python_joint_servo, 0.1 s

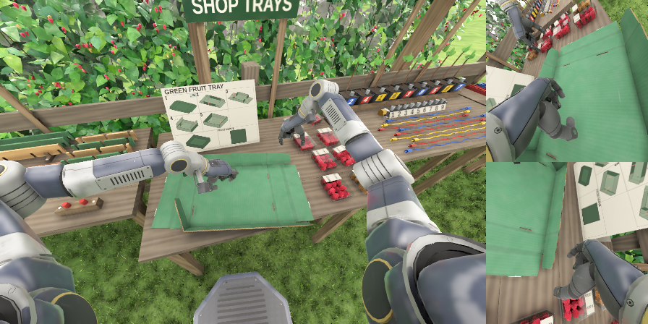R joints 31 76 -57 45 73 -90 -54, 621 -274 101, -13 -26 -96, 44 85 -29, 49, tips 14 3 124, 15 91 126, 6 43 74, -10 40 66, -21 39 59. L joints 39 86 -102 101 83 -42 1, 456 32 63, 0 0 -100, -46 89 0, 29, tips 16 -16 107, 16 -77 107, 6 -44 74, -10 -40 67, -21 -39 60. Torso joints 523. Base. Head -6 49. Camera 112 -8 581, 66 -7 -75, -10 -100 0
right.servo_j([0.542, 1.333, -1.002, 0.789, 1.281, -1.566, -0.947])
right.gripper.move(0.049)
right.move_thumb(0.014, 0.003, 0.124)
right.move_index(0.015, 0.091, 0.126)
right.move_middle(0.006, 0.043, 0.074)
right.move_ring(-0.010, 0.040, 0.066)
right.move_little(-0.021, 0.039, 0.059)
left.servo_j([0.679, 1.503, -1.783, 1.770, 1.445, -0.731, 0.018])
left.gripper.move(0.029)
left.move_thumb(0.016, -0.016, 0.107)
left.move_index(0.016, -0.077, 0.107)
left.move_middle(0.006, -0.044, 0.074)
left.move_ring(-0.010, -0.040, 0.067)
left.move_little(-0.021, -0.039, 0.060)
torso.move(0.523)
base.move(0.000, 0.000, 0.000)
head.move(-0.099, 0.849)

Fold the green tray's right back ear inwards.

right.servo_j([0.547, 1.316, -1.005, 0.796, 1.274, -1.556, -0.949])
right.move_index(0.015, 0.090, 0.125)
right.move_middle(0.006, 0.044, 0.074)
right.move_ring(-0.010, 0.040, 0.065)
left.servo_j([0.674, 1.463, -1.814, 1.752, 1.406, -0.707, 0.015])
left.move_ring(-0.010, -0.041, 0.066)
head.move(-0.101, 0.848)
